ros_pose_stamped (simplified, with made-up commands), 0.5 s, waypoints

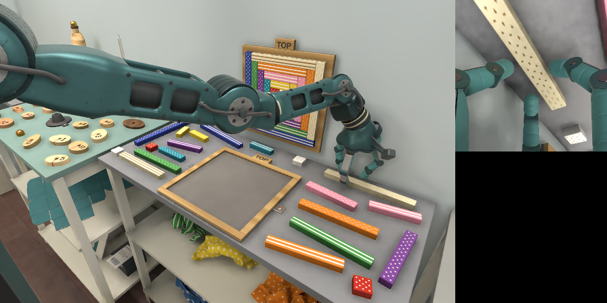R 731 23 27, 7 3 -100, -84 55 -4, 44, tips 0 -30 152, 26 15 152, -26 15 152. Base. Camera 216 -421 472, 31 80 -52, 93 -38 -3
pose: {position: {x: 0.7312, y: 0.0232, z: 0.0270}, orientation: {x: -0.477, y: 0.878, z: -0.001, w: 0.037}}
gripper: {position: 0.0443}
thumb: {thumb_x: 0.0000, thumb_y: -0.0305, thumb_z: 0.1524}
index: {index_x: 0.0264, index_y: 0.0152, index_z: 0.1522}
middle: {middle_x: -0.0264, middle_y: 0.0152, middle_z: 0.1522}
base: {forward: 0.0000, left: 0.0000, turn_left: 0.000}

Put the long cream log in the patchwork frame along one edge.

pose: {position: {x: 0.7310, y: 0.0230, z: 0.0110}, orientation: {x: -0.477, y: 0.878, z: -0.001, w: 0.037}}
index: {index_x: 0.0266, index_y: 0.0152, index_z: 0.1523}
middle: {middle_x: -0.0267, middle_y: 0.0153, middle_z: 0.1522}
base: {forward: 0.0001, left: 0.0000, turn_left: 0.000}
